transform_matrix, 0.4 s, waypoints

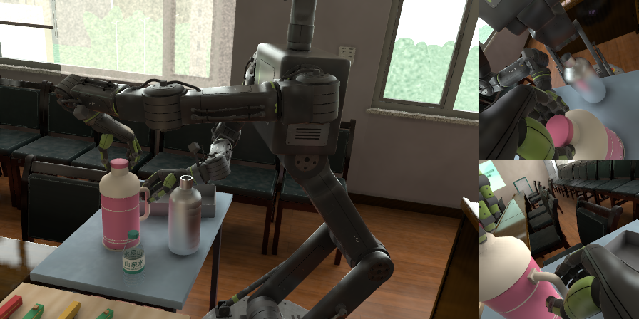R 405 -54 119, 70 47 -53, 56 -83 0, 23, tips 15 28 125, 21 66 126, 4 66 125, -12 67 122, -28 68 109. L 474 -2 240, 0 0 -100, 99 16 0, 40, tips 15 -17 124, 21 -72 125, 4 -74 125, -12 -68 122, -27 -70 109. Base. Camera 361 1035 670, -19 -91 -36, -98 17 8
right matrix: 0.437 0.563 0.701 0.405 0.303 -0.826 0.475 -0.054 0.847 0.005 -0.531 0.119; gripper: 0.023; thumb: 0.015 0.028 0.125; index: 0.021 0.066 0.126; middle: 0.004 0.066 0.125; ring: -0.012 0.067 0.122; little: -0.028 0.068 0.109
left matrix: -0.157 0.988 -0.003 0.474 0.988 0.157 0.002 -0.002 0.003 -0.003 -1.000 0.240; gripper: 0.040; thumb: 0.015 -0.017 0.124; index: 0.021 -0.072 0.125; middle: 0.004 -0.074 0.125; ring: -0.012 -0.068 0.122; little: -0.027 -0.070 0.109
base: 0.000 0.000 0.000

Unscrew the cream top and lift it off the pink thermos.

right matrix: 0.436 0.563 0.702 0.405 0.303 -0.826 0.474 -0.054 0.848 0.006 -0.531 0.120; index: 0.021 0.065 0.126; ring: -0.012 0.066 0.122
left matrix: -0.761 0.649 -0.001 0.472 0.649 0.761 -0.002 -0.004 0.000 -0.002 -1.000 0.241; gripper: 0.025; thumb: 0.017 -0.038 0.120; index: 0.020 -0.059 0.122; middle: 0.004 -0.065 0.123; ring: -0.012 -0.066 0.122; little: -0.027 -0.068 0.109
